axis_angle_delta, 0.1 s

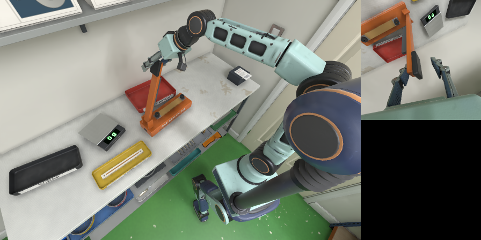R 493 348 428, 44 46 -77, -39 87 30, 65. Base. Camera -80 452 873, 52 -23 -82, -32 -95 6

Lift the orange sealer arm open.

position: -2.6 4.8 0.8; rotation: -0.44 -0.47 0.77 15.6; gripper: 6.5
base: 0.0 0.0 0.0
